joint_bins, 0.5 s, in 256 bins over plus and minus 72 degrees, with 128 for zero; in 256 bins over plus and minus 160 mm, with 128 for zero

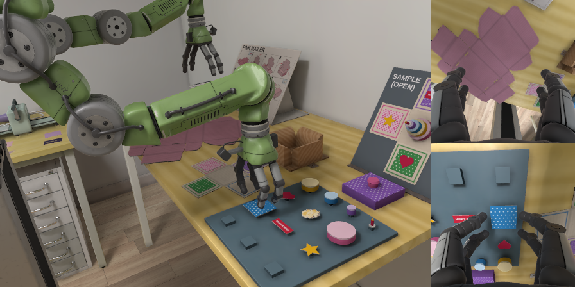R joints 12 -14 32 82 136 125 37, 428 -269 57, 0 0 -100, 4 100 0, 54, tips 18 -35 147, 18 35 146, -18 35 146, -18 -35 146. L joints 9 9 68 33 125 141 -135, 575 272 249, 0 0 -100, 31 -95 0, 126, tips 18 74 147, 18 -74 147, -18 -74 147, -18 74 147. Torso joints 815. Base. Camera 58 -827 476, 40 83 -39, 87 -48 -10

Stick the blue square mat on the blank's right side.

128 130 122 125 133 119 133 110 128 128 128 128 128 128 128 128 128 128 128 128 128 128 128 128 128 128 128 255 128 128 128 128 128 128 128 128 128 128 128 128 128 128 128 128
